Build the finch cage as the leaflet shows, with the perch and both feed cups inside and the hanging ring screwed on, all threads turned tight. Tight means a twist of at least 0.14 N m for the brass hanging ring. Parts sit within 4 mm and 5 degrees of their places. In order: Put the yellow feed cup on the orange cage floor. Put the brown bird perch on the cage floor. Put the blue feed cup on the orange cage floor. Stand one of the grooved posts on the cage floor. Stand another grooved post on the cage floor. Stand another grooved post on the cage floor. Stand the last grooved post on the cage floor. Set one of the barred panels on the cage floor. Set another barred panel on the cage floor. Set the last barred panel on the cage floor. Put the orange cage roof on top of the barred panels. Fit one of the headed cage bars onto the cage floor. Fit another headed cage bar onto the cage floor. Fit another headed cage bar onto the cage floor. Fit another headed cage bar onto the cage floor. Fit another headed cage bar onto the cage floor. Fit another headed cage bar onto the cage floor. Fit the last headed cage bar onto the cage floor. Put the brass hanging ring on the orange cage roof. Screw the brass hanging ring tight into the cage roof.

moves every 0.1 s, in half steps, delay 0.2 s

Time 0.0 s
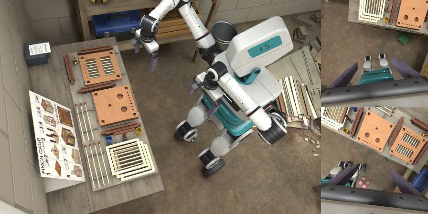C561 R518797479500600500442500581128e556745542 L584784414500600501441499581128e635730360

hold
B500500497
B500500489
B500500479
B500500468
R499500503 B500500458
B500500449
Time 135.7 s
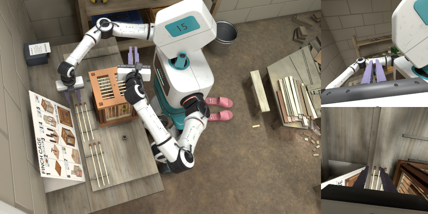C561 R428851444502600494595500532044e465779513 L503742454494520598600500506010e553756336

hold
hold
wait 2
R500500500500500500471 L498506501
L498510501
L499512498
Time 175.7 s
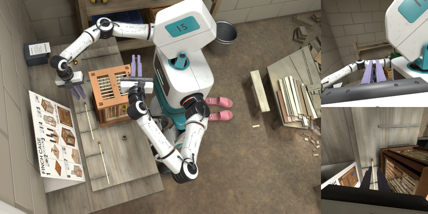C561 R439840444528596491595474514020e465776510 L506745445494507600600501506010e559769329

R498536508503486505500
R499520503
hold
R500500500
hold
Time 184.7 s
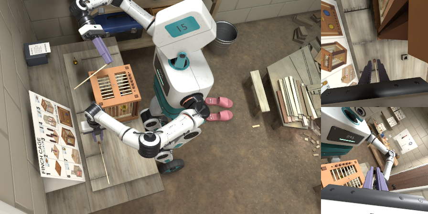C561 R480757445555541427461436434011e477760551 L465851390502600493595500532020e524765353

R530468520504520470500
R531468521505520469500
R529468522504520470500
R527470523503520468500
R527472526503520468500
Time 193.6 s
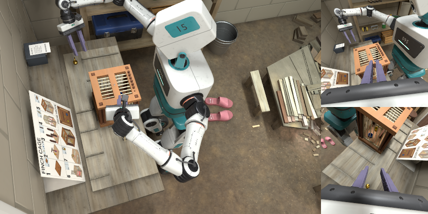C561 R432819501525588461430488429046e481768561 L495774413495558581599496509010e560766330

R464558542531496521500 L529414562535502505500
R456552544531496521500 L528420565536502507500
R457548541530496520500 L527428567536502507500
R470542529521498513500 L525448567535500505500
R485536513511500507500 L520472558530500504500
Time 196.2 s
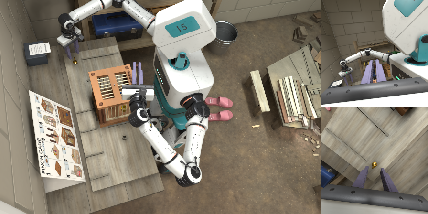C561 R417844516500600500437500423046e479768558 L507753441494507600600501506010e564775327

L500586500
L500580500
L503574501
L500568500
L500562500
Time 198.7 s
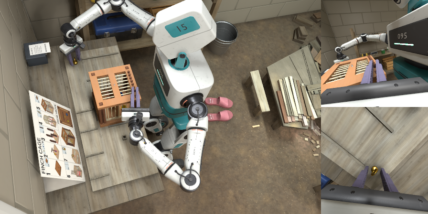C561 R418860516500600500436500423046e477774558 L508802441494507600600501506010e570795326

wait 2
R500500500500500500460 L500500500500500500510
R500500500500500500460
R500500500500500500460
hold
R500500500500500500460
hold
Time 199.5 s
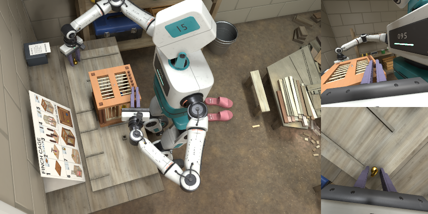C561 R418862516500600500436500423030e477775558 L508802441494507600600501506016e570795326

hold
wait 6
R500480500 L502488487
R500460500e505478501 L503476473497500499500
R502448499 L504470456488498495500
R504444495 L507470440480496493500
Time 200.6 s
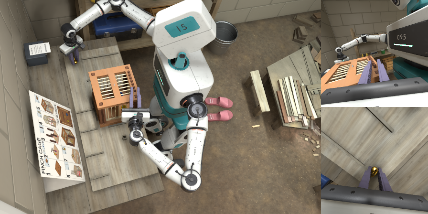C561 R417859516500600499436499423025e477774558 L508800439494507600600501506020e571794326

R516442484 L514480425479494491500
R531440470500498500500 L521490412484496493500
R544436456501496502500 L524494405495500499500
R552432449500496500500 L522496406506504503500
R557430446500496500500 L519502413517506506500
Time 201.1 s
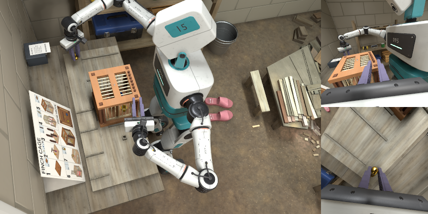C561 R422843511499600500437499423025e480768559 L511795419491523597599496510020e585787325

R558430445500496500500 L516510424523506508500
R558430445500496500500e505462485 L510518450518504508500
R558430445499496498500e505458481 L505522476512504505500
R559430447499496498500 L503516494
R557430446
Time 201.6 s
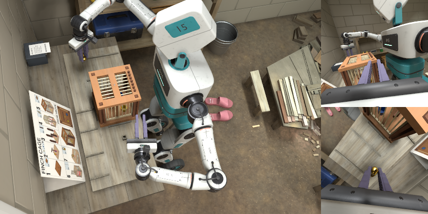C561 R438823496497600500440498420025e482759558 L515797400493508599600501507020e595787326

R557428446500496500500
R558430445
R561438442499498498500
R561448434499496498500
R562462427501496497500e503460445
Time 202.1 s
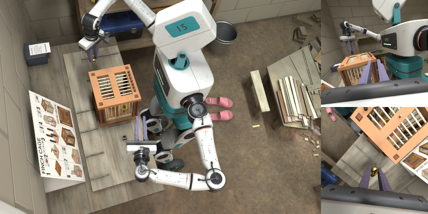C561 R454804481497600500442498418025e484748551 L516798399494507600600501506020e594788326

R562478420e503462438
R564488415499498498500e501468435
R564494415e500472433
R561500421e503478433
R556506428498498497500e503484438
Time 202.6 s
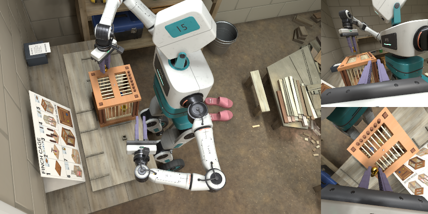C561 R472797459499600500445499417025e484737535 L516798399494507600600501506020e594788326

R536514451
R518522476497496499500
R507518492498478501500
R501506497500452500500
R500500500502426499500
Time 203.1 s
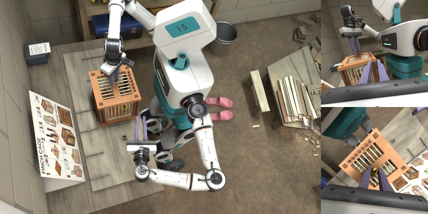C561 R482800446499600499448499415025e484734521 L516798399494507600600501506020e594788326

R498498501500408500500
R498500501500402500500
R501500502500400500500
R500500500500398500500
R500500500500398500500e486522496
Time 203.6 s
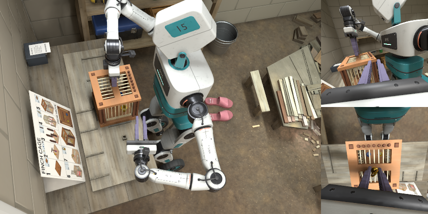C561 R482800445500600500524500403025e479740520 L516798399494507600600501506020e594788326

R500500500500400500500
R500500500500400500500 L500500500
R500500500500398500500
R500500500500398500500
R502500499500398500500e492516493
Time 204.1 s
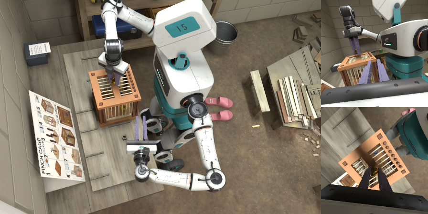C561 R482800446500600500593500464025e474748519 L516798399494507600600501506020e594788326

R500500500500400500500e500498500
R500500500500400500500e501498502
R500500500500402500500e503496501
R500500500500418500500
R500498500500438500500
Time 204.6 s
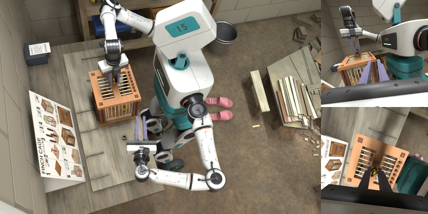C561 R482800445500600500583500556025e473751518 L516799399494507600600501506020e594788326

R500500500500466500500
R500500500
hold
R500498500500500500500
hold
hold
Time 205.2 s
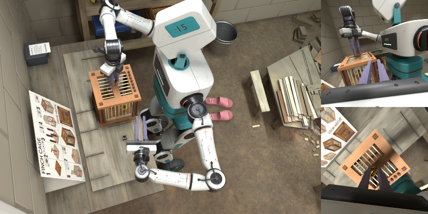C561 R482800446500600500555500583025e472752517 L516798399494507600600501506020e594788326

hold
R502506499
R504512500
R504514500
R502514499
R500512500
R500510500
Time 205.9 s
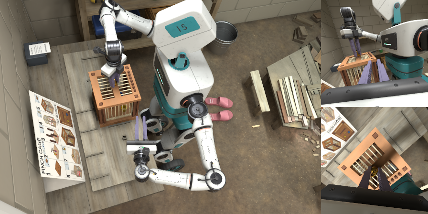C561 R483802445500600500555500583025e471753517 L516798399494507600600501506020e594788326

R500506500
hold
hold
R500502500500514500500
R500504500500534500500e506486503
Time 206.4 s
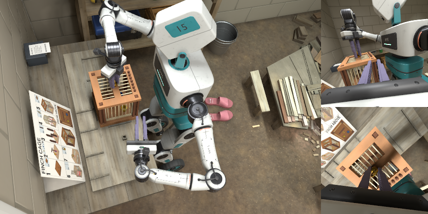C561 R483804445500600500556500583025e471754518 L516798399494507600600501506020e594788326

R500504500500566500500
R500504500500592500500
R500504500500602500500
R500502500500606500500
R500502500500606500500e517470506
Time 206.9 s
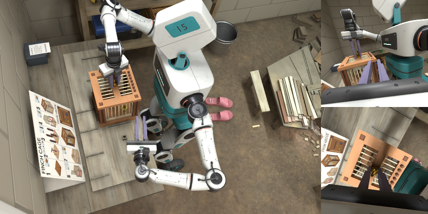C561 R482804445500600500587500550025e473750519 L516798399494507600600501506020e594788326

R500502500500606500500
R500502500500604500500
R500502500500604500500e521470504
R500502500500604500500
R500502500500604500500
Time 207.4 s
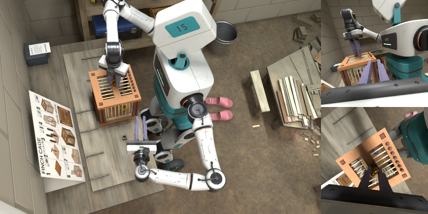C561 R482804445500600500589500454025e477743520 L516798399494507600600501506020e594788326

R500502500500604500500
R502502499500604500500e527466498
R500502500500604500500
R500502500500604500500
R500502500500604500500
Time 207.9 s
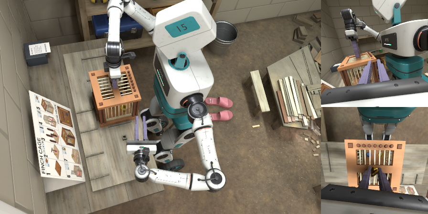C561 R482804445500600500510500400025e484735521 L516798399494507600600501506020e594788326

R500502500500604500500e535468493
R500502500500604500500
R500502500500600500500
R500502500500576500500
R500502500500548500500
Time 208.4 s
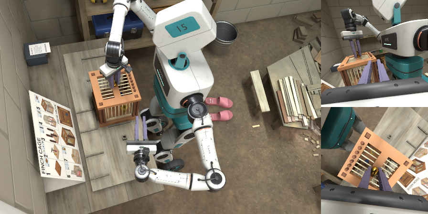C561 R483804445500600500422500437025e492726519 L516798399494507600600501506020e594788326

R500502500500524500500
hold
hold
R500502500500498500519
hold
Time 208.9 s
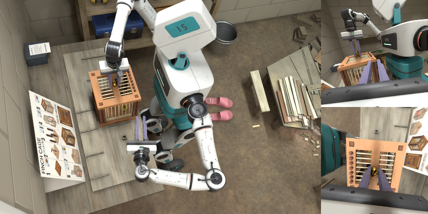C561 R483804445500600500403500475025e497723518 L516798399494507600600501506020e594788326

hold
hold
hold
hold
R500500500500496500500
R500500500500484500500
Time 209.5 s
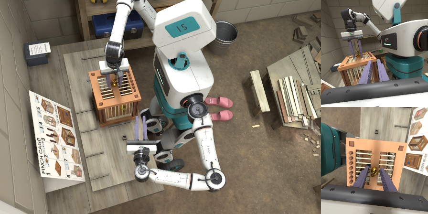C561 R483805445500600500403500474044e496723518 L516798399494507600600501506020e594788326

R500500500500466500500
R500500500500434500500
R500500500500408500500
R499500498500396500500
R500500500500394500500e468528505
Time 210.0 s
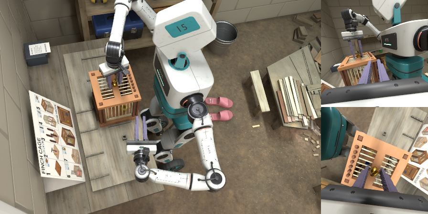C561 R483805445500600500420500440044e493725519 L516798399494507600600501506020e594788326

R500500500500394500500
R502500499500394500500
R500502500500394500500
R500502500500394500500e478528501
R500500500500394500500
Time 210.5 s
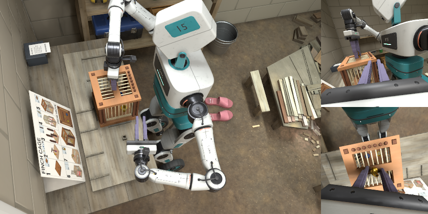C561 R483805445500600500509500400044e484734520 L516798399494507600600501506020e594788326

R500500500500394500500
R500500500500394500500
R500500500500394500500
R500500500500394500500e484524496
R500500500500394500500
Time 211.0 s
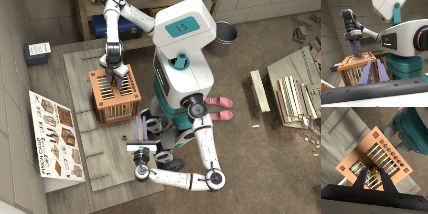C561 R482805445500600500589500455044e477743520 L516798399494507600600501506020e594788326

R502500499500394500500
R500502500500394500500
R500502500500394500500
R500500500500394500500e491522492
R500500500500394500500
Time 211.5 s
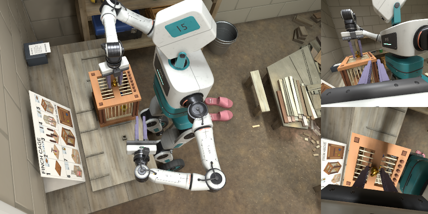C561 R483805445500600500586500552044e473751519 L516798399494507600600501506020e594788326

R501500502502394499500e498504497
R500500500500394500500
R502500499500394500500e501498497
R500502500500394500500e503494501
R500500500500394500500e499502498
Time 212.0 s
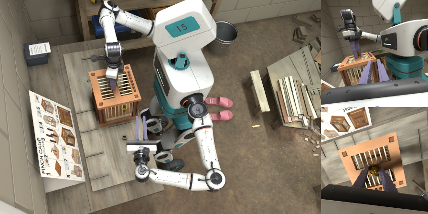C561 R483805445501600500501500600044e471755518 L516798399494507600600501506020e594788326

R500500500500394500500e500500500
R500500500498394501500
R500500500498394501500e493518495
R500500500500398500500
R500498500500424500500
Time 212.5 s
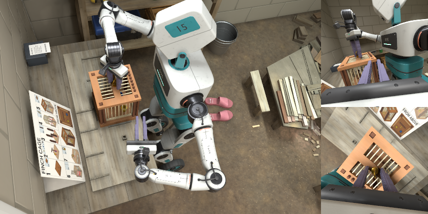C561 R483805445500600499416500554044e470756517 L516798399494507600600501506020e594788326

R500498500501452502500
R500500500501476502500
hold
hold
hold
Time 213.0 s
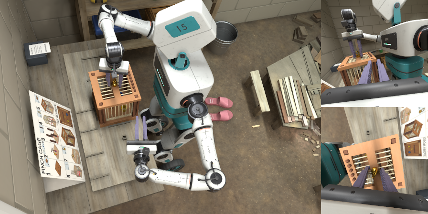C561 R483804445500600500400500505044e469760516 L516798399494507600600501506020e594788326

R500500500500502500460
R500500500500500500460
R500500500500500500460
hold
hold
R500500500500500500475
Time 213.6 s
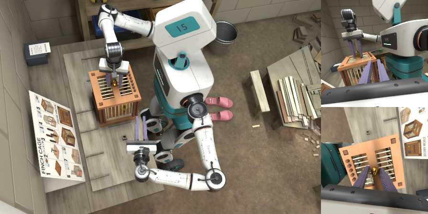C561 R483805445500600500400500506032e469760516 L516798399494507600600501506020e594788326

hold
hold
R500500500500508500500
R500500500500524500500
R500500500500550500500e506484506
